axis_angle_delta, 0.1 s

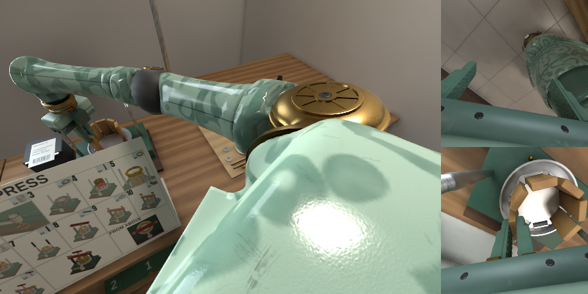R 636 -224 981, 0 0 -100, 17 -99 0, 9. L 154 336 781, -1 0 -100, 0 -100 0, 110. Base. Head -63 51. Camera 88 -68 1407, 29 -57 -77, -89 -46 0

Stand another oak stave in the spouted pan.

right position: -0.1 0.0 -0.5; rotation: -0.52 -0.17 -0.83 0.1; gripper: 0.0
left position: 0.0 0.0 0.0
base: 0.0 0.0 0.0
